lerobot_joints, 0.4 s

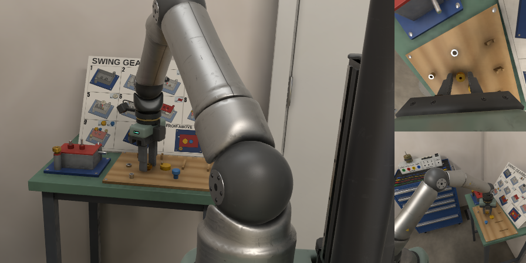R joints 65 51 -5 80 5 49 -48, 264 -572 17, 0 0 -100, -41 -91 0, 36. Torso joints 542. Base. Camera 103 604 502, 2 -95 -31, -100 -4 4
{"j1.pos": 65.4, "j2.pos": 50.6, "j3.pos": -5.1, "j4.pos": 80.3, "j5.pos": 5.1, "j6.pos": 49.4, "j7.pos": -47.9, "grip.pos": 33, "t1.pos": 541.8, "forward.pos": 0.0, "left.pos": 0.0, "turn_left.pos": 0.0}

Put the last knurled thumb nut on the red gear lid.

{"j1.pos": 65.4, "j2.pos": 50.6, "j3.pos": -5.1, "j4.pos": 80.3, "j5.pos": 5.2, "j6.pos": 49.3, "j7.pos": -47.6, "grip.pos": 0, "t1.pos": 541.8, "forward.pos": 0.0, "left.pos": 0.0, "turn_left.pos": 0.0}
